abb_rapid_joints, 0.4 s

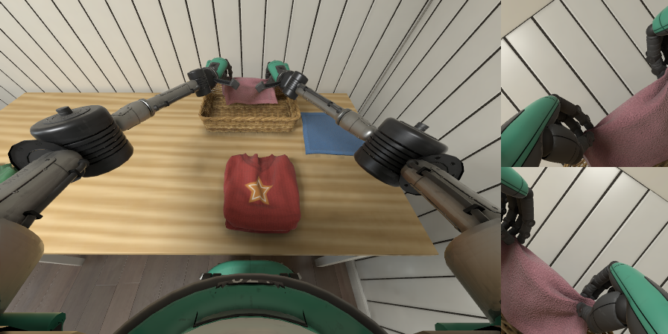R joints 73 12 -68 41 9 -15 57, 812 -74 132, 59 15 -79, 77 17 61, 1, tips 15 44 122, 17 61 126, 3 60 127, -13 52 122, -28 53 109. L joints 80 15 -82 41 8 -14 72, 817 94 140, 60 -14 -79, -77 16 -62, 0, tips 20 -47 121, 24 -63 126, 3 -58 125, -12 -54 121, -27 -56 109. Torso joints 256. Base. Head 0 49. Camera 125 0 498, 57 0 -82, 0 -100 0
T_ROB_R: MoveAbsJ [73.4,11.9,-67.6,40.7,9.2,-15.4,56.8], vmax, fine, tool0;
T_ROB_R: g_MoveTo 1.5;
T_ROB_R: Set_thumb [14.8,43.8,121.8];
T_ROB_R: Set_index [16.7,60.5,126.0];
T_ROB_R: Set_middle [3.2,59.9,126.6];
T_ROB_R: Set_ring [-12.8,52.4,122.4];
T_ROB_R: Set_little [-28.1,53.4,109.1];
T_ROB_L: MoveAbsJ [79.6,14.9,-82.4,40.7,8.2,-13.9,72.2], vmax, fine, tool0;
T_ROB_L: g_MoveTo 0.0;
T_ROB_L: Set_thumb [20.5,-46.9,120.8];
T_ROB_L: Set_index [24.3,-62.8,126.3];
T_ROB_L: Set_middle [3.4,-58.1,125.0];
T_ROB_L: Set_ring [-12.3,-53.9,121.5];
T_ROB_L: Set_little [-27.3,-55.5,109.2];
Set_torso [256.2];
Set_base [0.0,0.0,0.0];
Set_head [0.0,48.7];

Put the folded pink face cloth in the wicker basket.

T_ROB_R: MoveAbsJ [73.9,14.2,-71.5,44.6,17.0,-18.8,54.2], vmax, fine, tool0;
T_ROB_R: g_MoveTo 0.0;
T_ROB_R: Set_thumb [19.2,69.3,108.0];
T_ROB_R: Set_index [19.4,38.5,117.2];
T_ROB_R: Set_middle [4.8,47.7,120.5];
T_ROB_R: Set_ring [-12.7,51.4,122.0];
T_ROB_R: Set_little [-27.9,53.3,109.1];
T_ROB_L: MoveAbsJ [82.1,16.8,-89.6,44.2,18.9,-16.1,69.8], vmax, fine, tool0;
T_ROB_L: Set_thumb [19.3,-70.3,107.7];
T_ROB_L: Set_index [20.2,-41.2,117.4];
T_ROB_L: Set_middle [4.2,-49.3,120.4];
T_ROB_L: Set_ring [-12.3,-54.6,121.5];
T_ROB_L: Set_little [-27.2,-55.5,109.2];
Set_base [0.1,0.0,0.0];
Set_head [-0.1,48.6];
